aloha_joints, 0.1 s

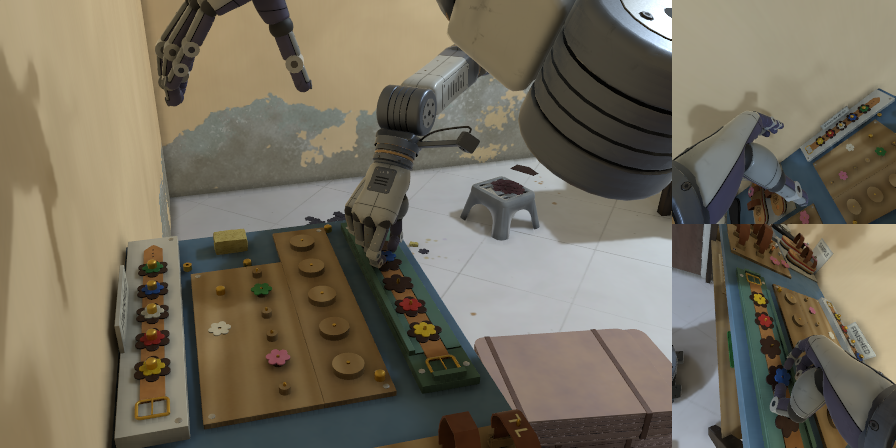R joints 27 61 -52 121 59 -49 -5, 422 -181 14, 0 0 -100, 57 82 0, 14, tips 18 26 107, 18 66 108, 7 45 63, -10 43 56, -22 42 51. L joints 94 19 -69 89 59 -97 63, 611 28 355, 0 0 -100, -100 0 0, 96, tips 15 12 123, 21 -106 124, 4 -106 125, -13 -107 122, -28 -104 102. Torso joints 705. Base. Camera 608 659 546, -12 -87 -48, -99 14 -1
[1.642, 0.330, -1.206, 1.560, 1.024, -1.700, 1.092, 1.00, 0.015, 0.012, 0.123, 0.021, -0.106, 0.124, 0.004, -0.106, 0.125, -0.013, -0.107, 0.122, -0.028, -0.104, 0.102, 0.469, 1.058, -0.914, 2.110, 1.029, -0.858, -0.079, 0.15, 0.018, 0.026, 0.107, 0.018, 0.066, 0.108, 0.007, 0.045, 0.063, -0.010, 0.043, 0.056, -0.022, 0.042, 0.051, 0.705, 0.000, 0.000, 0.000]

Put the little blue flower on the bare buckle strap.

[1.642, 0.330, -1.206, 1.560, 1.024, -1.700, 1.093, 1.00, 0.015, 0.012, 0.123, 0.021, -0.106, 0.124, 0.004, -0.106, 0.125, -0.013, -0.107, 0.122, -0.028, -0.104, 0.102, 0.464, 1.053, -0.917, 2.103, 1.023, -0.852, -0.081, 0.00, 0.018, 0.030, 0.105, 0.018, 0.060, 0.107, 0.007, 0.044, 0.063, -0.010, 0.044, 0.056, -0.022, 0.042, 0.051, 0.705, 0.000, 0.000, 0.000]
